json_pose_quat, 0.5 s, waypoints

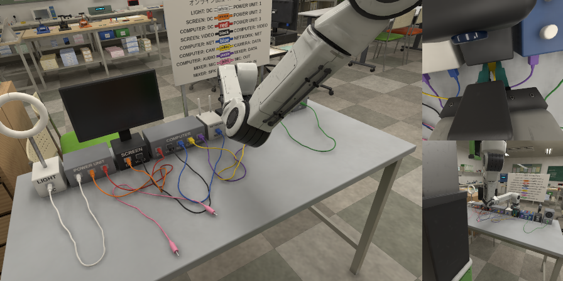R 836 -63 849, 21 0 -98, -1 -100 -1, 16. Base. Camera 38 461 1371, 76 -37 -53, -48 -88 -7
{"arm": {"position": [0.836, -0.063, 0.849], "rotation": [0.002, -0.995, 0.004, -0.104], "gripper": 0.016}, "base": [0.000, 0.000, 0.000]}

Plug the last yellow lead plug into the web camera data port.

{"arm": {"position": [0.836, -0.063, 0.848], "rotation": [0.004, -0.994, 0.004, -0.113], "gripper": 0.028}}
